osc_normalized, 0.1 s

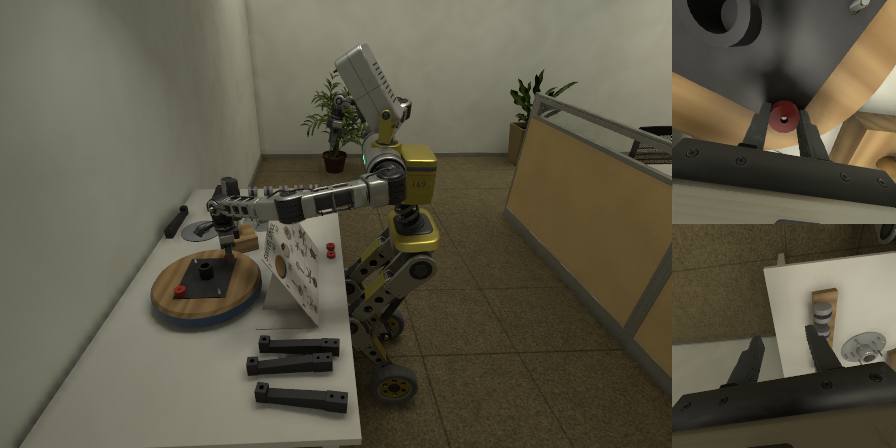R 231 -570 273, 20 0 -98, -16 99 -3, 52. L 587 147 82, 0 0 -100, 36 -93 0, 33. Base. Camera 217 1204 839, -1 -86 -51, -100 0 1

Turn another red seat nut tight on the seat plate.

[0.000, 0.000, 0.000, 0.000, 0.000, 0.000, 0.05, 0.000, 0.000, 0.000, 0.000, 0.000, -0.259, 0.49, 0.000, 0.000, 0.000]
